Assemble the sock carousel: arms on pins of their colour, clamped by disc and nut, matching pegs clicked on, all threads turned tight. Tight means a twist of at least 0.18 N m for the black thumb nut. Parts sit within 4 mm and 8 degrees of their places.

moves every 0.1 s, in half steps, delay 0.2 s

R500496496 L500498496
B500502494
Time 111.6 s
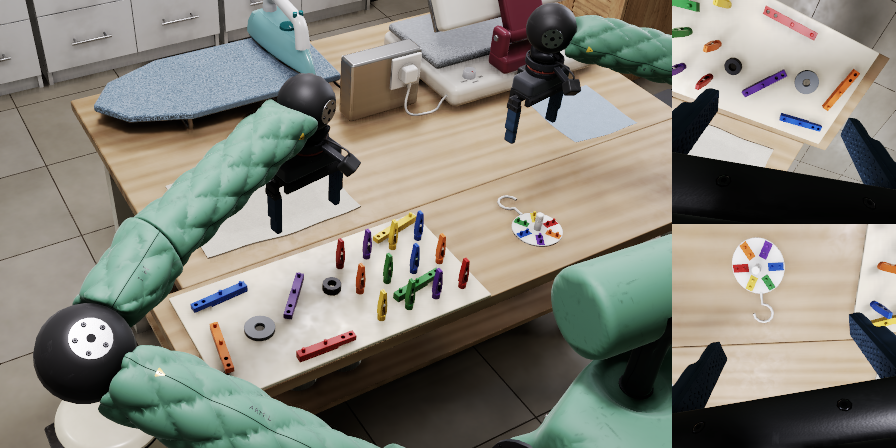C540 R593736611500600500424500435110e714707586 L487730533500600500424500435110e429694422

B500506480
B501512463
B502516448
B503519438
B502520436
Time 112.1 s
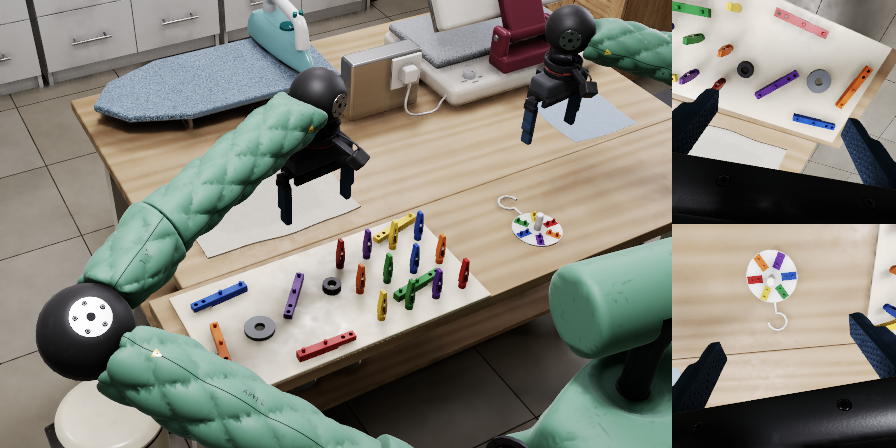C540 R604736609500600499420500441110e721707578 L493730539500600500420500440110e427694431

R500498498 B502518443
B501514453
B501509470
hold
hold
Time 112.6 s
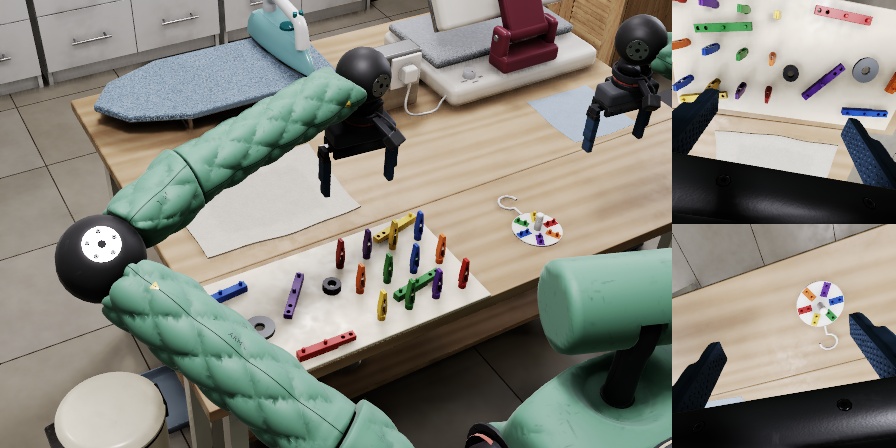C540 R633736602500600500409500458110e742707547 L510730555500600500410500457110e424694463

hold
hold
hold
hold
hold
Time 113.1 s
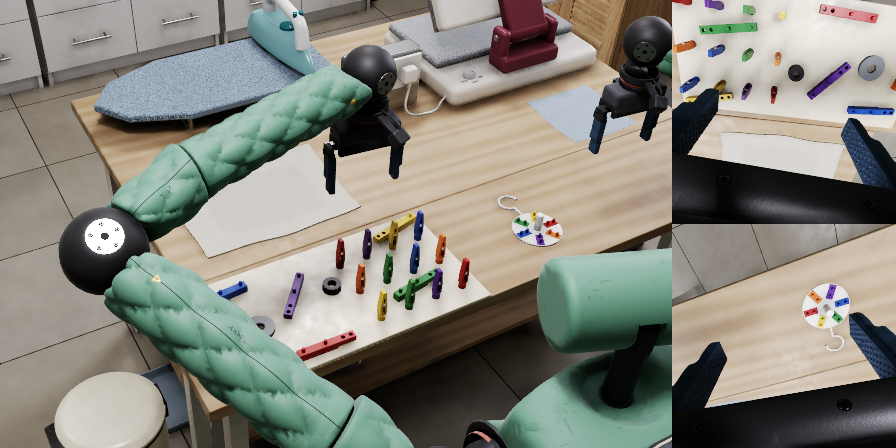C540 R634737601500600499409500459110e744707543 L511730556500600500409500458110e424694467

R476492497500506500460 L483492483502498500500
R450486498500512500460 L464488463504496498500
R414484498500520500460e436438539 L437488439508496498500e457520426
R390488499502526500500e416426546 L423492421510494498500e448528402
R378494499502530500500e404424548 L414492414512492497500e447538390
R374496499500530500500e396428549 L412496412512492497500e449546384
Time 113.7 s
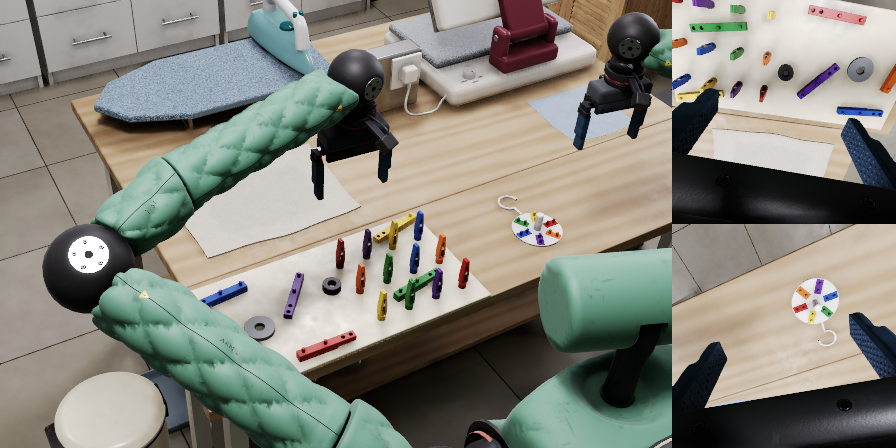C540 R621735602500600499405500469110e732696550 L502728547501600504410502456110e415698450

R376498501500530502460e390436549 L414496414510492498500e457550382
R378498503500530502460e388442545 L416496414510492498500e463552379
R376498501502530502470e382446541 L414498412510492498500e469558375
R376496499502530502500e377450537 L412498414512492499500e477562377
R374496499500532502500e373454535 L410496412512492499500e483566375
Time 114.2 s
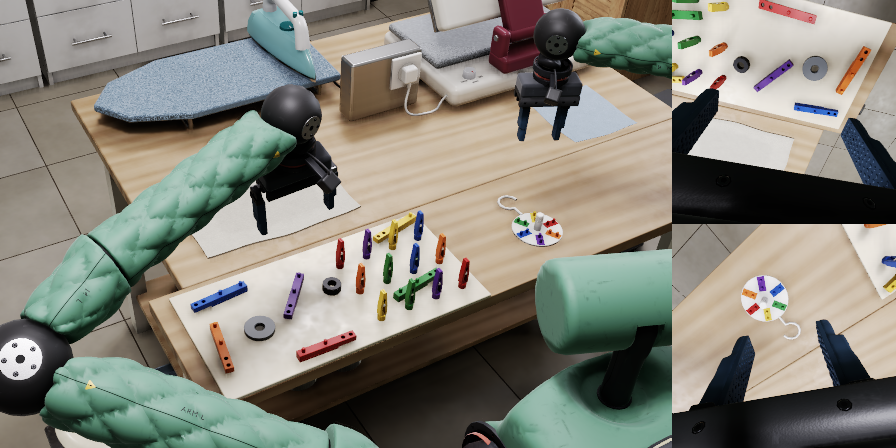C540 R589735602501600499400500496037e705678559 L479728524502599515414509450110e404711416

R376498501500532500500e371462532 L414496412512492499500e491566378
R378506503500530500500e369470530 L414496414510492498500e499568380
R382518501502530502500e371480528 L414498414510494500500
R394540503502530502500e383492525 L416496416510494500500
R408566502500530502500e391506529 L418494415510492500500
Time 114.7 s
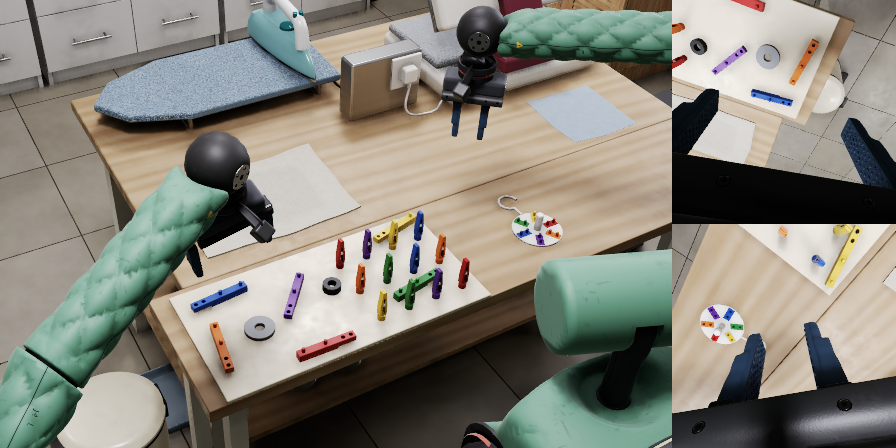C540 R555736602501600499403501524036e673668566 L455728501503597525418517445110e403729382

R426590503500530502500e403518530 L414494414512492499500
R442602500502530502500e417524530 L414496414512492499500
R462612502502530500500e431534531 L418500415510492500500
R474618501500530502500e452562546 L422500419510492502500
R486620501500530502500e464572548 L437504437508494502500
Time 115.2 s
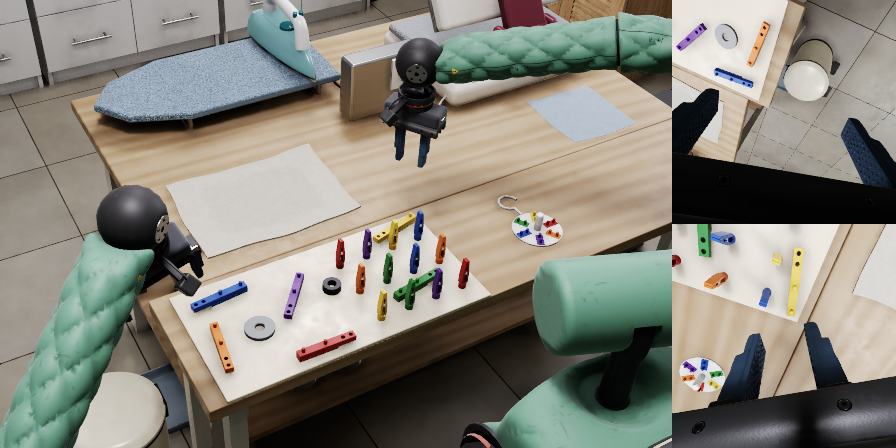C540 R534754602501600500412500548036e654669570 L435728480502594535421523443110e409745359

R492616500500528502500 L458506456506496502500
R498590500500522500500e471554533 L479504479
R500566498500518500500e485556533 L494500490500498500500
R502532498e493540522
hold
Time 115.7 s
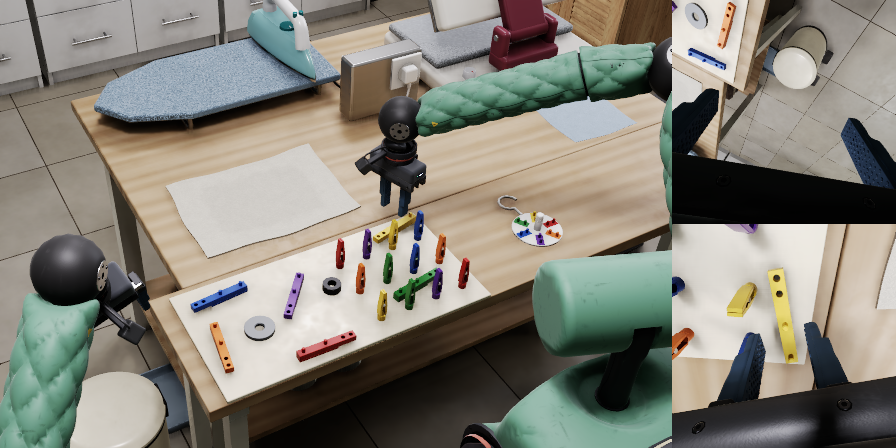C540 R529786602501600500428501570036e646686581 L420730465500591541424526441110e416757344

hold
hold
hold
hold
R504496502 L504496502
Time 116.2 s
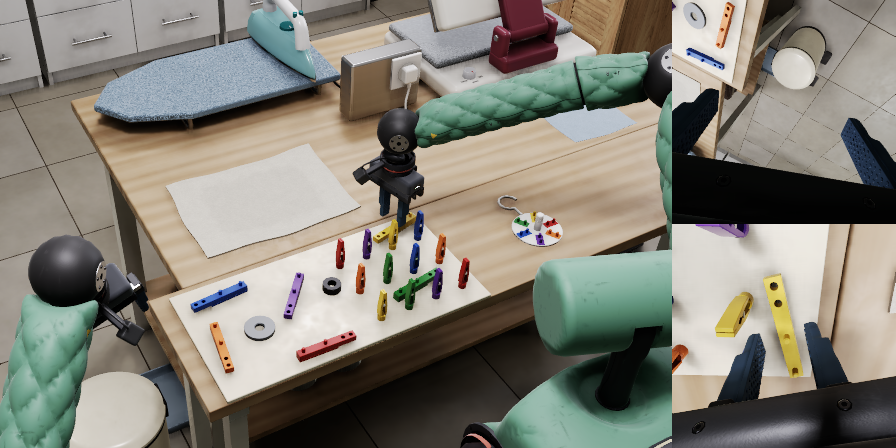C540 R529789602500600500430500571036e646687582 L420730465500591541424526440110e416757344

R506494502 L506494502
L506492500
hold
hold
R502500498
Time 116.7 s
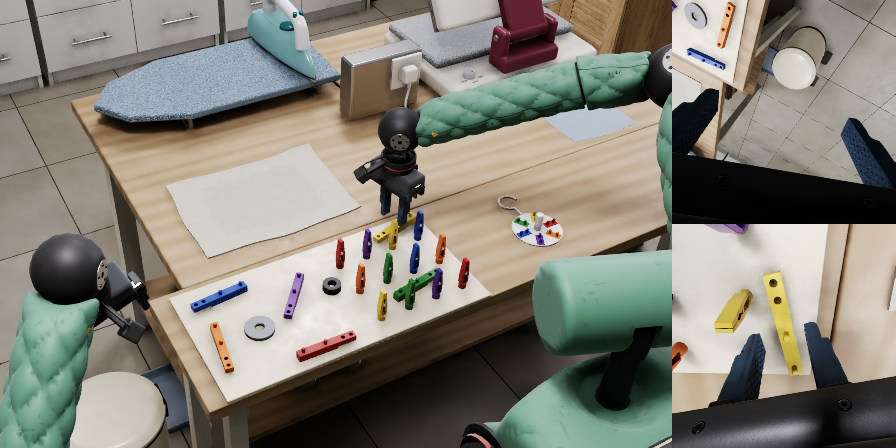C540 R530788602500600500430500571036e647687582 L420729466500591541424526440110e416757345

R502508498
R502516498
R502528500
R504534500500500500488
R504532498
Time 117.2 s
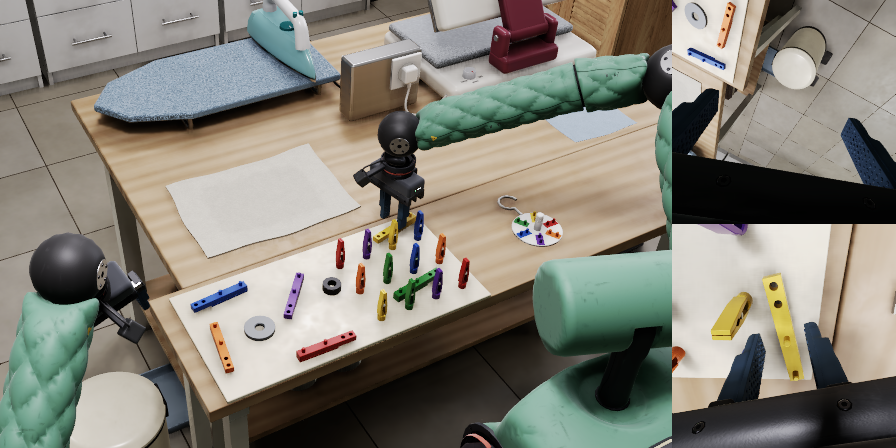C540 R530792602500600500430500571036e646689583 L420729466500591541424526440110e416757345

R502522498
R502510498
hold
hold
R502496500500500500476
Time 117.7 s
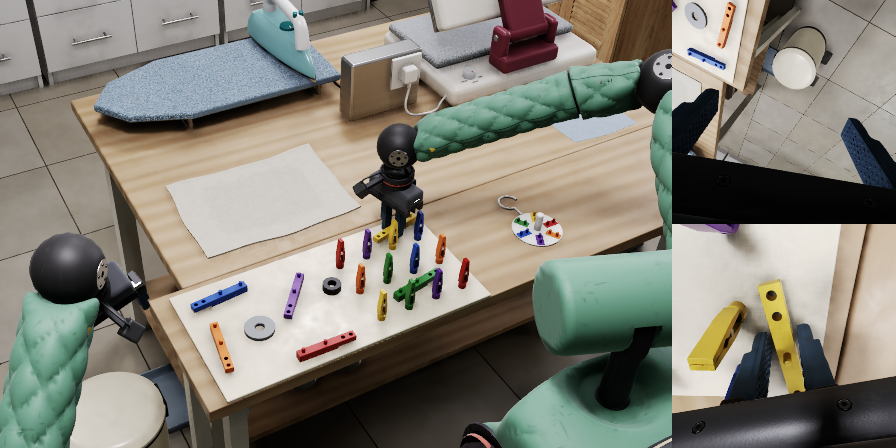C540 R530797602501600500430501571024e645692584 L420729466500591541424526440110e416757345

hold
hold
hold
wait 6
R502472498
R502442498e500478490
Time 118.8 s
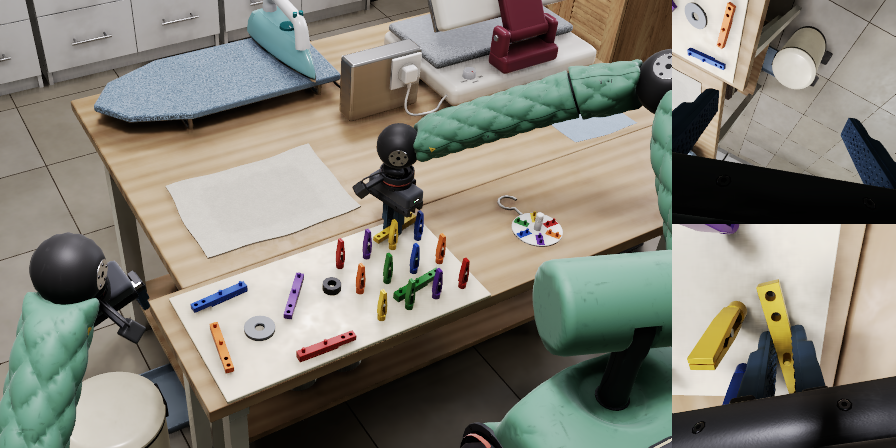C540 R530797602501600500430501571015e645692584 L420729466500591541424526440110e416757345

R504406498502496502500e507464482
R512388499500490500500e517466481
R543394512500480500500e545478484
R577430525500474500500e572496491 L504496500
R606464535500470500500e592514496
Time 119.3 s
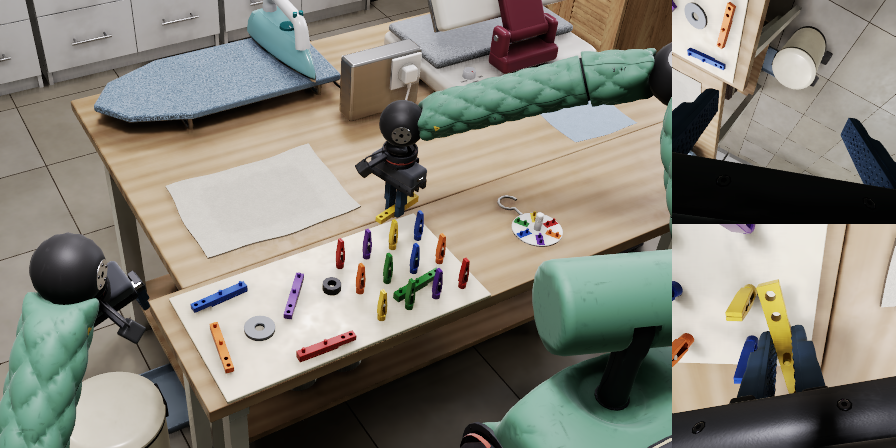C540 R530780602500600500428500569015e649684580 L420729465500591541424526440110e416757345

R622484539498468500500e602526496
R626498539498468500500e602532494
R626498539500466498500e602534490
R624496537502468498500e595534486
R626498537500468498500e595538482
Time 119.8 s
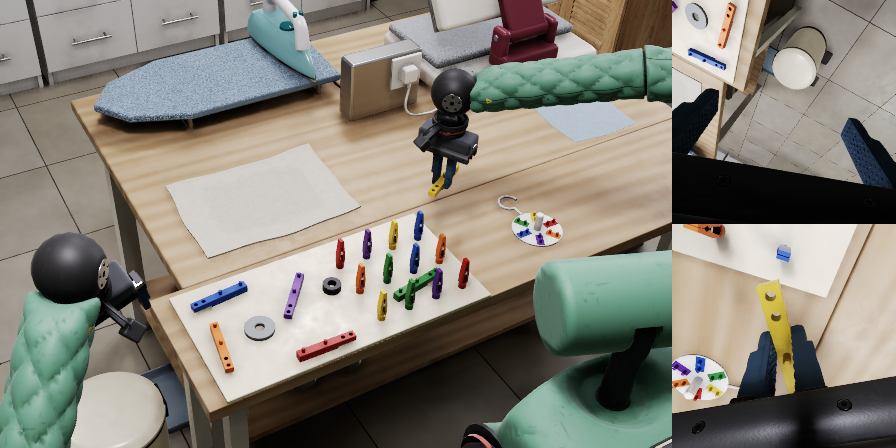C540 R560771612499600500410500544015e682689577 L421729466499591541424526440110e416757345

R626500539500468500500e593540478
R628504541500468500500e595562482
R626512541500468500500e591578484
R620530537500468498500e579572483
R583562526500476498500e548554490
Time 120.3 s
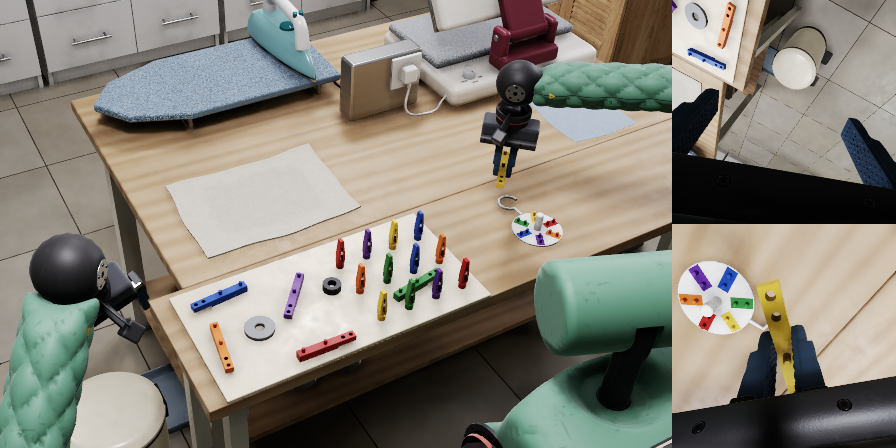C540 R592772623500600500401500516015e710703570 L420729465500591541424526440110e416757345

R547590514500484498500e520544503
R518590505e501534512
R506568502502496500500e495524512
R502536498
L504496498
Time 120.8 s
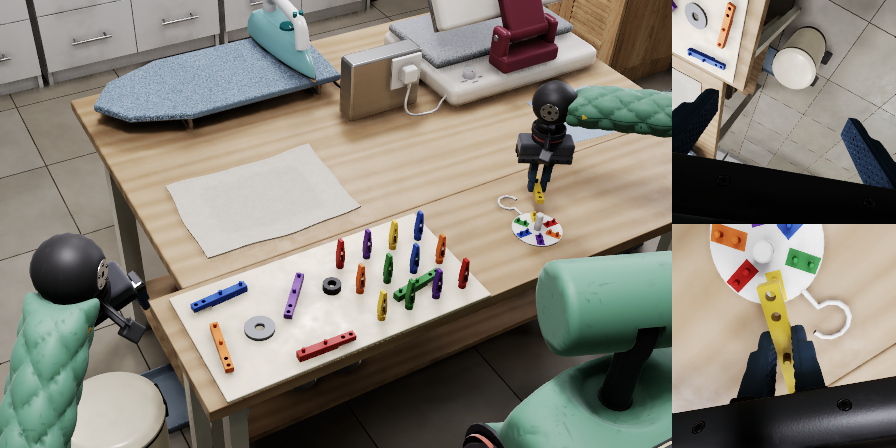C540 R608788629501600500400501500015e717713569 L420729466500591541424526440110e416757345

hold
hold
hold
R502504500500502502500
R502508500
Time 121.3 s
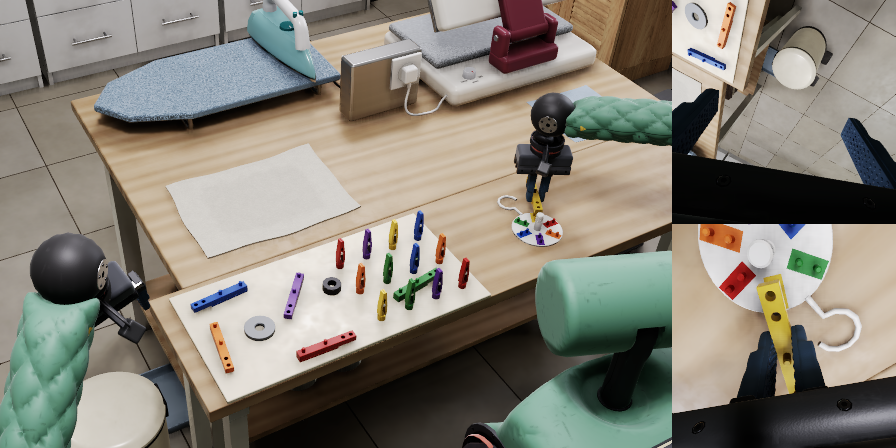C540 R608793628501600500400501499015e717714570 L420729466500591541424526440110e416757345

R502510500
R502508498
R502510498
R502510500
R502508500
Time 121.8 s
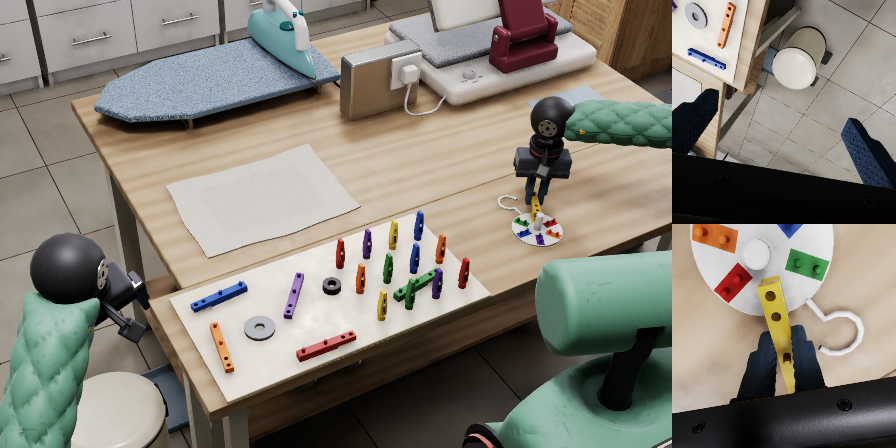C540 R608796628500600500400500500015e718715570 L420729466500591541424526440110e416757345

R502508500
R504508498e496518508
R504508498e500526508
R502508500e498522508
hold
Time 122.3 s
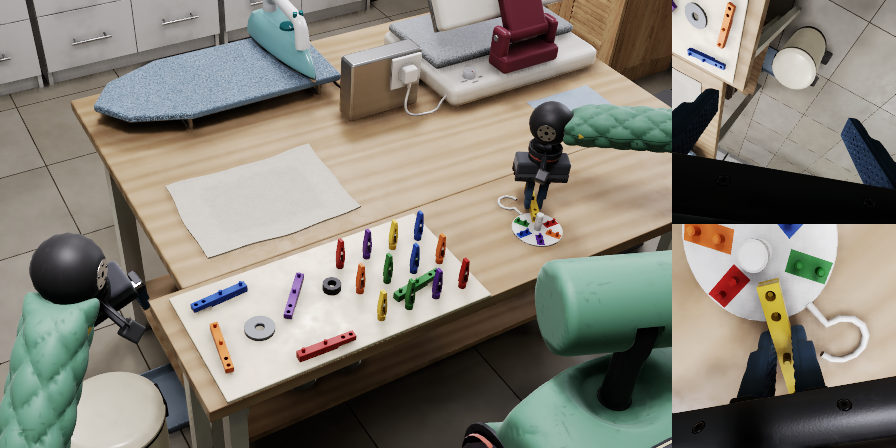C540 R608798628500600500400500500015e718717571 L420729466500591541424526440110e416757345

hold
R502498498
hold
hold
R502498500500500500511
hold
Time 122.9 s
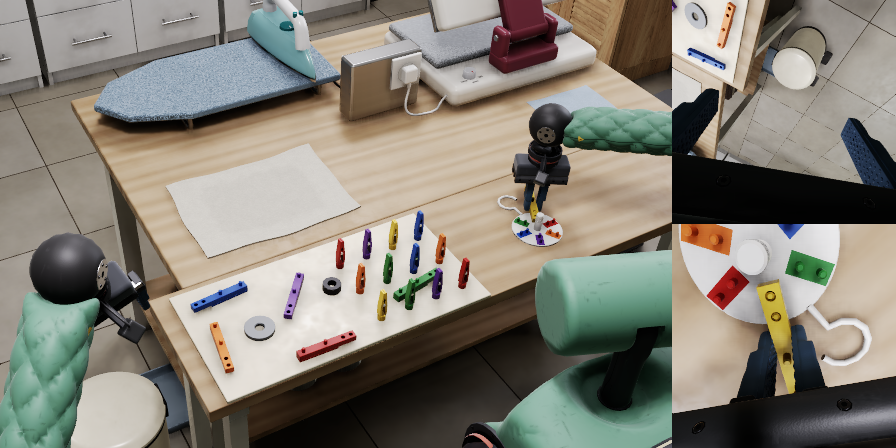C540 R608799628500600500400500500015e718720571 L420729466500591541424526440110e416757345

hold
hold
hold
R502480498500502500500
R502454498500504500497
R494424490500512502500
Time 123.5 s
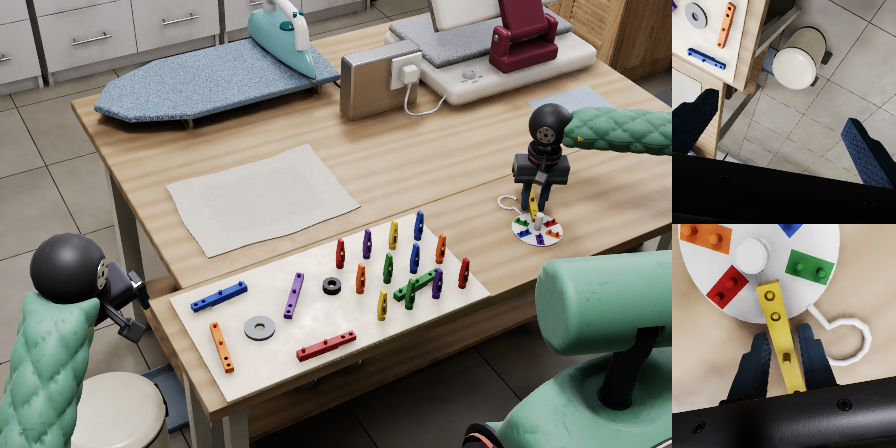C540 R608800629500600500400500500026e718720571 L420729466500591541424526440110e416757345

R481404479500518500500e490464496
R462402460500522500500e476454501
R441418440500524500500e464452508
R427444427500524500500e453458516
R416464418500524500500e443458520
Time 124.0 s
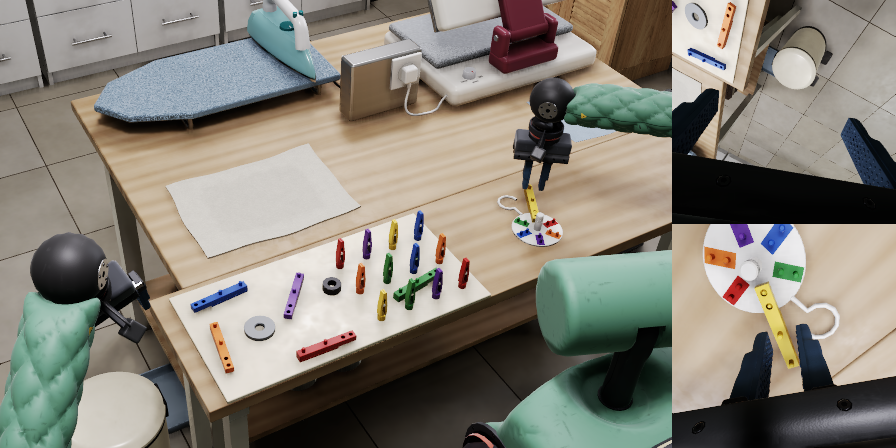C540 R602779623500600501401500514023e716711570 L420729465500591541424526440110e416757345

R414482414498526500500e437462523
R414492414498526500500e431466525
R412496412500524502500e425466525
R414498414500522502500e419468526
R412498412500524502500e413464524
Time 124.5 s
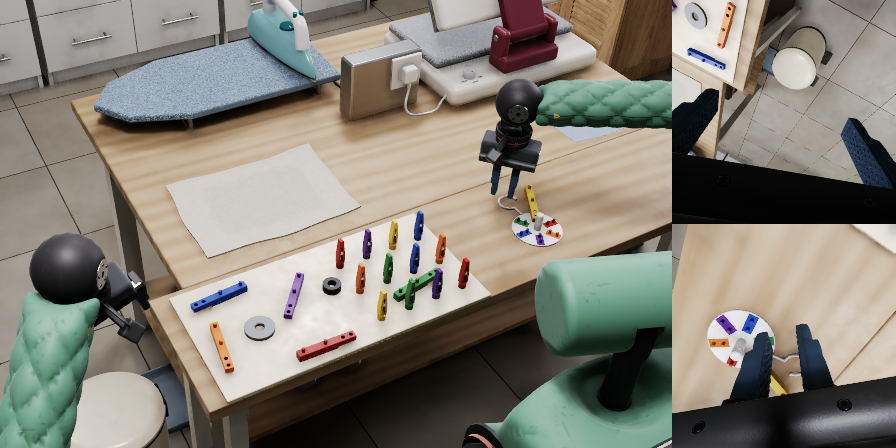C540 R579772601501600500407500536023e700700574 L420729466500591541424526440110e416757345

R412498412498526500500e407464522
R412498412498524502500e403464518
R412498414500524502500e399464516
R414498414500524502500e394464513
R416500416498524502500e392468509
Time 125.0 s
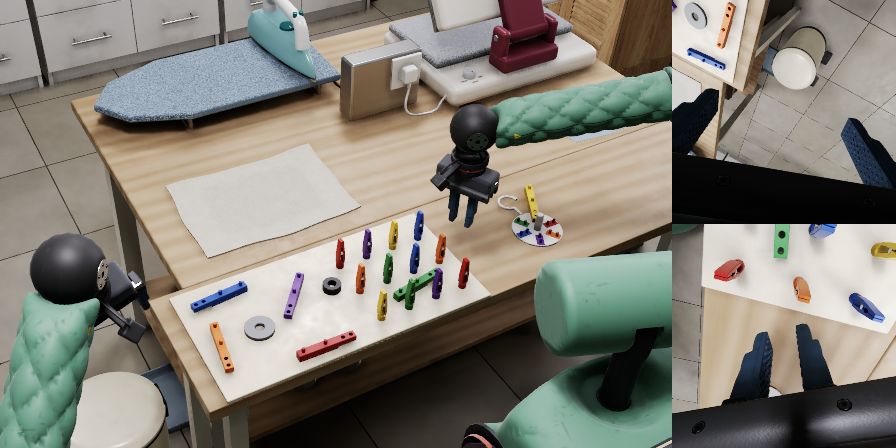C540 R558772580500600500416500554023e682692578 L420729466500591541424526440110e416757345

R429528429498524500500e398484510
R452564450500524500500e415506516
R475580473500520502500e439522519
R491568488500514502500e461524518
R502536496500508502500e480518511
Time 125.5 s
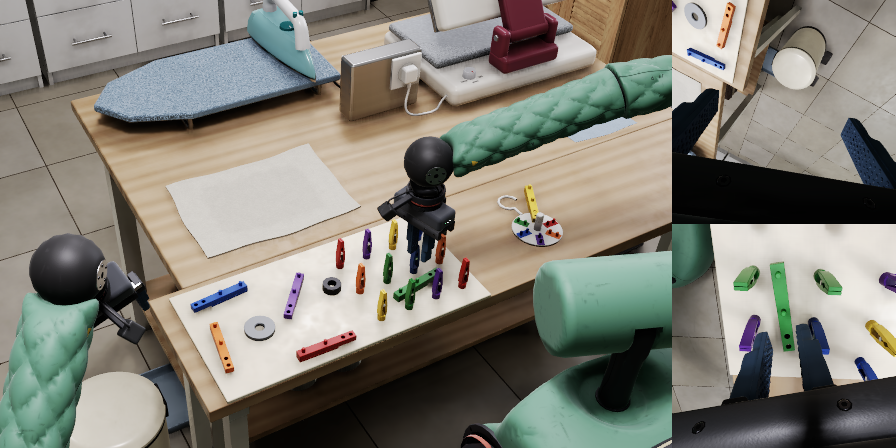C540 R538781560501600500431500573023e655686581 L420729466500591541424526440110e416757345

R504512498e488510507
hold
hold
hold
hold
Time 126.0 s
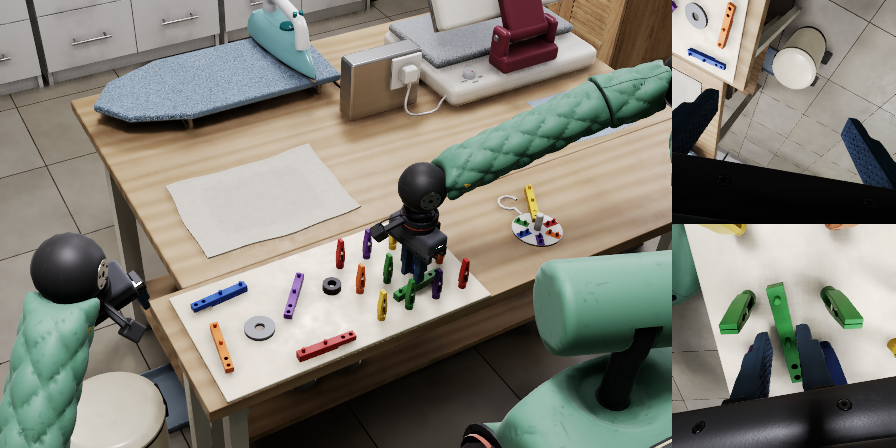C540 R537788559500600500435500576023e654688582 L420729465500591541424526440110e416757345

R502498500
R502498500
R502498500
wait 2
R502506500
R502518500
R502530498
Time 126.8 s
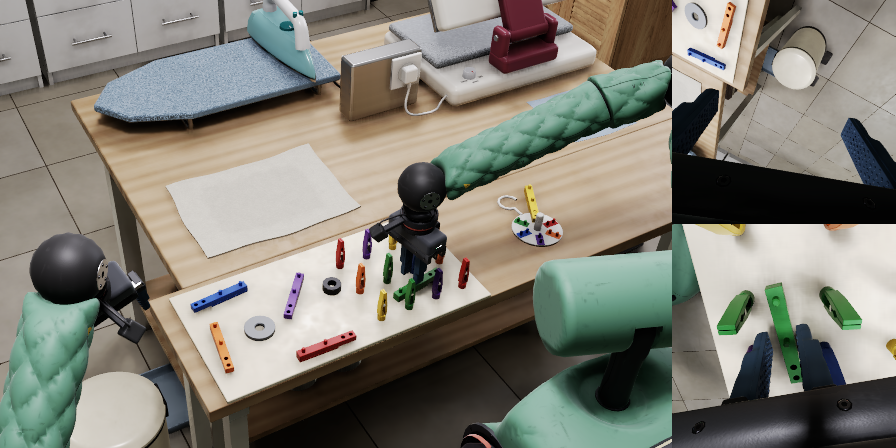C540 R537789559500600500435500576023e654688582 L420729466500591541424526440110e416757345

R502534498
R504528498
R504522500
R502510500
hold
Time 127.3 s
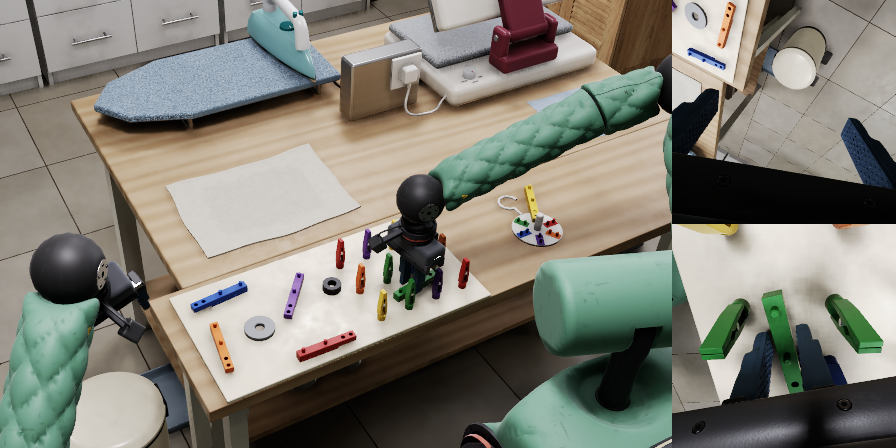C540 R537796559500600500435500576023e652692584 L420729466500591541424526440110e416757345

hold
R502496498500502500477
Re490500500
R502498500
hold
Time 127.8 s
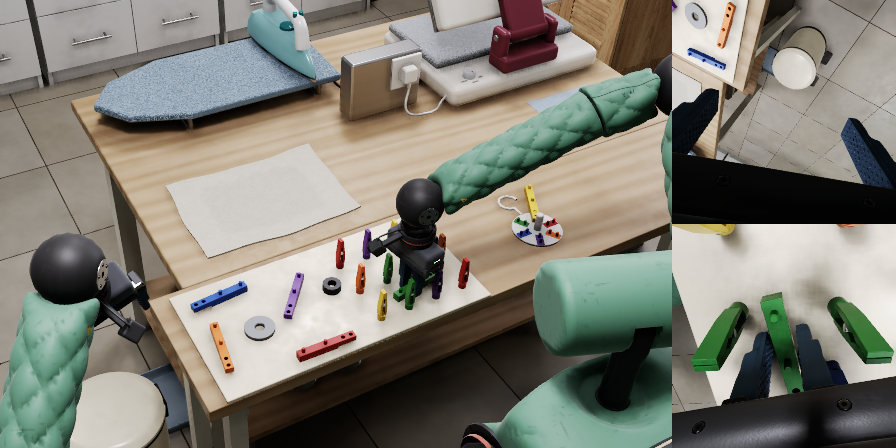C540 R537797559500600500436500576015e651692584 L420729466500591541424526440110e416757345

hold
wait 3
R504472500500504500500
R504442500500510500500e507476488
R508408506500524500500e521456477
R517390517500536500500e535450470
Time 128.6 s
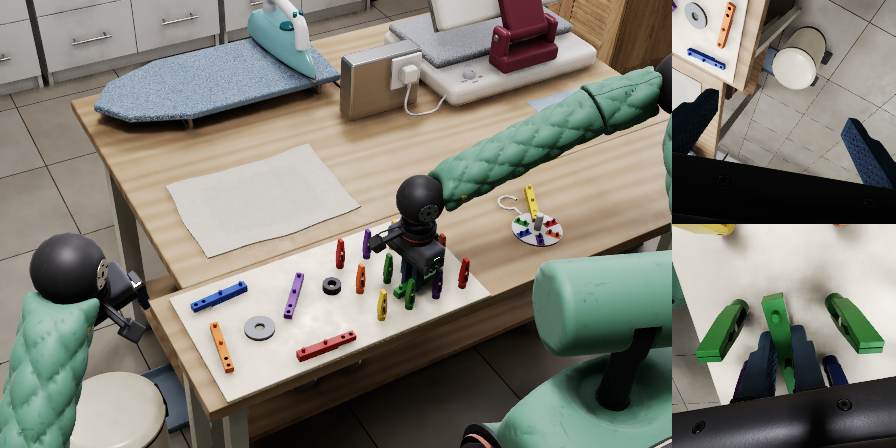C540 R537794560500600500437500578015e652691583 L420729466500591541424526440110e416757345

R540414546500542500500e557470478
R565450579500544500500e575492485
R582482599498546500500e580510491
R587492604500546500500e578516491
R582498601502544500500e568518491
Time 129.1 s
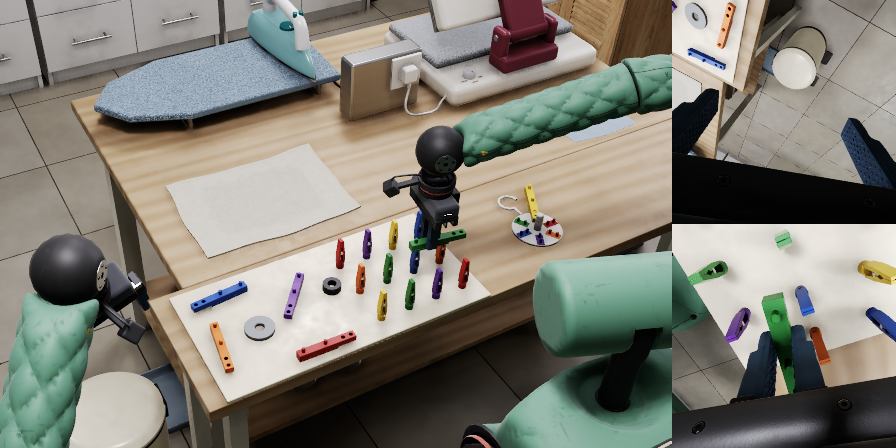C540 R547775572500600500467500594015e666682577 L420729465500591541424526440110e416757345

R582498601502544500500e562520491
R582498601500542500500e558522492
R587500604500544500500e562554503
R584510600502544498500e554560508
R580524599502544498500e542552506
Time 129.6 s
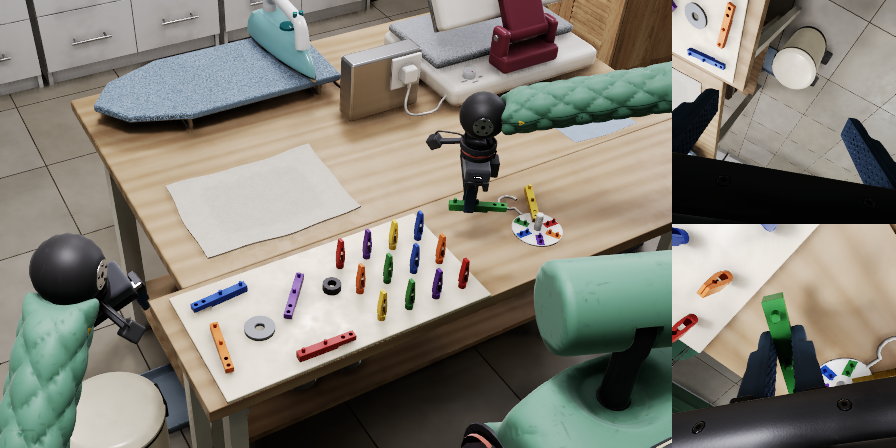C540 R570775602499600499511501599015e691691574 L420729465500591541424526440110e416757345

R572548589500544500500e537566512
R559568570500540500500e525568517
R538576542502530500500e507546516
R517562519502520500500
R504536502502510500500
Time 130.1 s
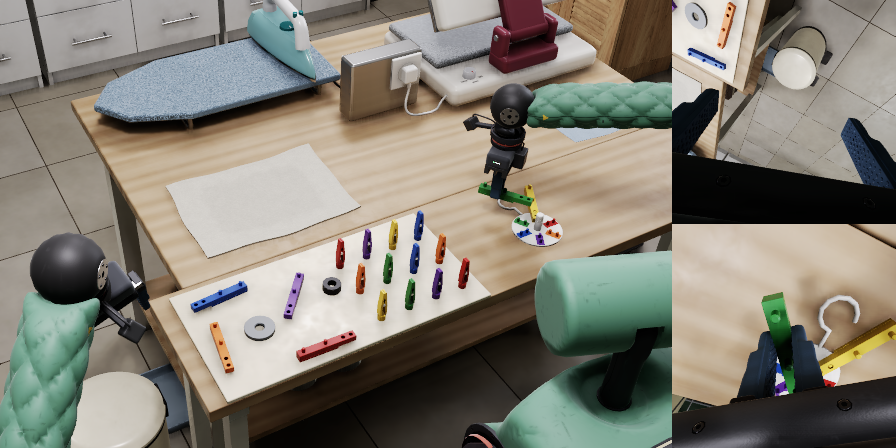C540 R587788623500600499546501589015e701705576 L420729466500591541424526440110e416757345

hold
hold
hold
hold
hold
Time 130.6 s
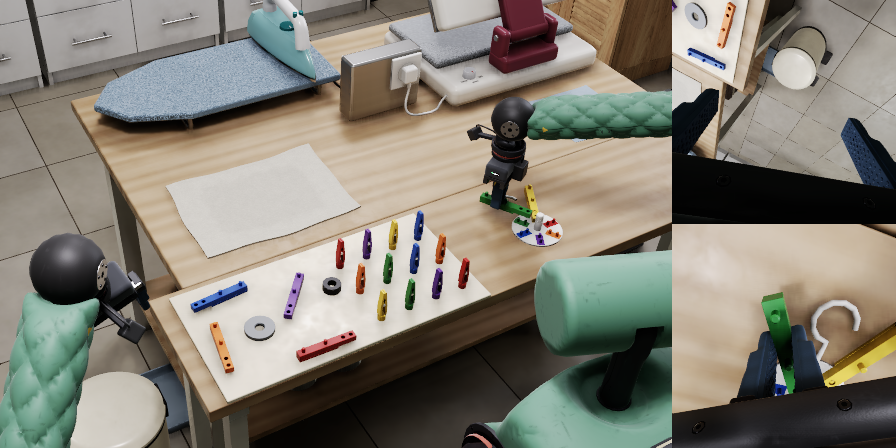C540 R587793623500600500550500587015e701707577 L420729466500591541424526440110e416757345

R502498498
hold
R502498498
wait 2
R502500498
R500504498498500500500
R500508500
R502510500
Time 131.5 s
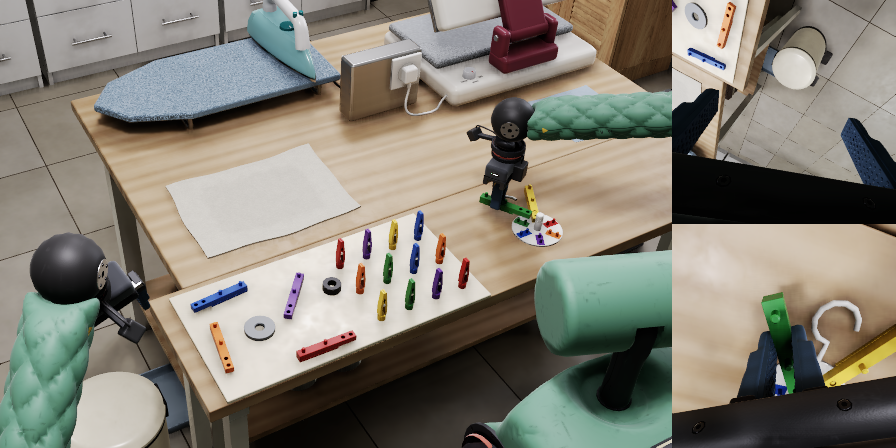C540 R587794623500600500549500587015e701707577 L420729466500591541424526440110e416757345

R504510498
R502508498
R502508500
R502508500
R502508500e494522510
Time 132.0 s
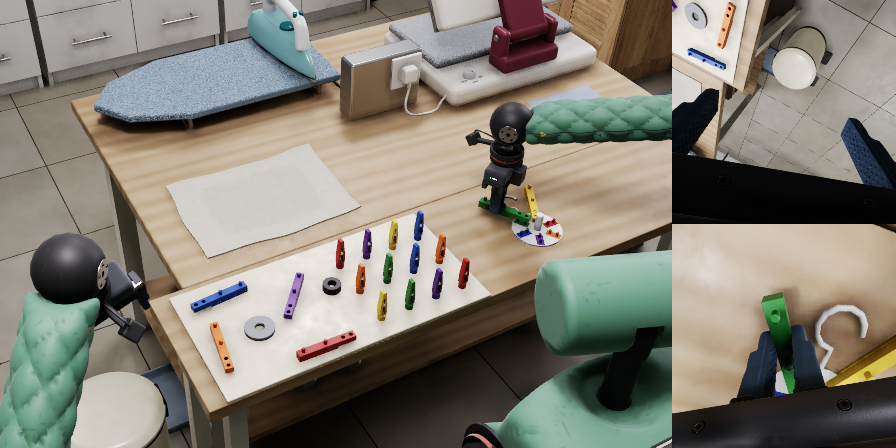C540 R586797623500600499549501587015e700708578 L420729466500591541424526440110e416757345

R502508498e497532512
R504510498e498528510
Re494516508
hold
hold
